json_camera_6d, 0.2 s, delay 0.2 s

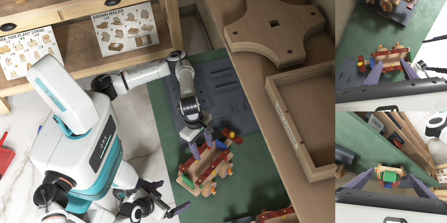R 23 321 1578, 57 -7 82, -73 -50 47, 128. L 138 150 1562, 24 66 71, -67 64 -36, 64. Base. Camera 1587, -12 -57 -81
{"right": {"position": [0.023, 0.321, 1.578], "rotation": [-0.376, 0.864, 0.336, -0.731, -0.499, 0.466], "gripper": 0.128}, "left": {"position": [0.138, 0.150, 1.562], "rotation": [0.698, 0.393, -0.599, -0.674, 0.643, -0.364], "gripper": 0.064}, "base": [0.000, 0.000, 0.000]}

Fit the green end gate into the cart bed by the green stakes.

{"right": {"position": [0.006, 0.323, 1.553], "rotation": [-0.376, 0.864, 0.336, -0.732, -0.499, 0.463], "gripper": 0.128}, "left": {"position": [0.144, 0.143, 1.563], "rotation": [0.698, 0.393, -0.598, -0.672, 0.646, -0.360], "gripper": 0.064}, "base": [0.000, 0.000, 0.000]}
